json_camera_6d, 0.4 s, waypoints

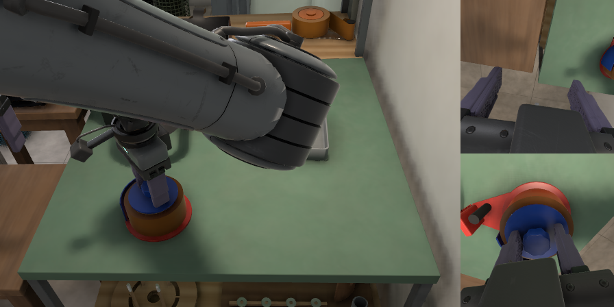R -136 62 744, 6 73 68, 60 52 -61, 46. L -389 -19 677, 6 73 68, 100 -1 -7, 94. Camera 1397, -6 -73 -68
{"right": {"position": [-0.136, 0.062, 0.744], "rotation": [0.799, -0.442, 0.408, 0.599, 0.521, -0.608], "gripper": 0.046}, "left": {"position": [-0.389, -0.019, 0.677], "rotation": [0.043, -0.685, 0.728, 0.997, -0.012, -0.071], "gripper": 0.094}}

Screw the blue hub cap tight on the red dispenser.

{"right": {"position": [-0.136, 0.060, 0.743], "rotation": [0.588, -0.576, 0.568, 0.807, 0.369, -0.462], "gripper": 0.046}, "left": {"position": [-0.389, -0.019, 0.677], "rotation": [0.043, -0.685, 0.728, 0.997, -0.012, -0.071], "gripper": 0.094}}
